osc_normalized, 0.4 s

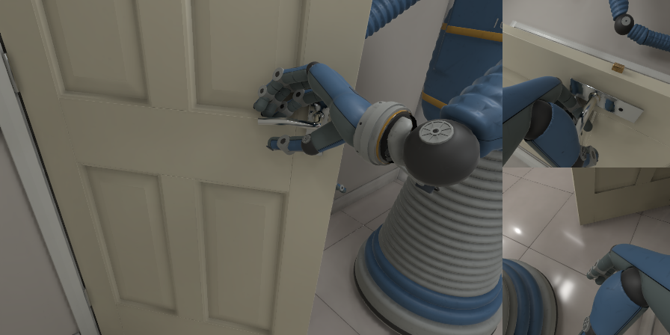R 335 -317 394, -57 21 -79, 80 33 -49, 154, tips 26 -17 196, 37 167 198, 7 168 200, -22 168 194. L 878 54 1006, 43 -71 -55, 35 70 -62, 36, tips 26 -44 198, 37 -105 199, 7 -107 199, -22 -106 194. Camera 1195 566 1265, -39 -77 -51, -90 44 3

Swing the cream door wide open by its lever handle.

[-0.002, -0.001, 0.001, 0.000, 0.000, 0.000, -1.00, 0.000, 0.000, 0.000, 0.000, 0.000, 0.000, 0.000, 0.000, 0.000, 0.000, 0.000, 0.000, 0.014, 0.020, 0.011, -0.004, -0.020, -0.001, 0.49, 0.000, 0.000, 0.000, -0.001, 0.003, -0.005, 0.000, 0.031, -0.001, 0.000, 0.000, 0.000]
